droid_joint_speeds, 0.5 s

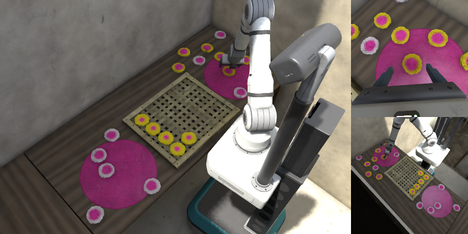R joints 48 38 123 8 -9 -4, 416 -399 71, 30 -36 -88, -78 -62 -1, 90. Torso joints 544. Base. Camera -155 822 1360, 36 -47 -80, -79 -62 1

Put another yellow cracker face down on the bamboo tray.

[0.02, 0.05, -0.05, 0.02, -0.04, -0.05, 0.19, 0.000, 0.000, 0.000, 0.000]
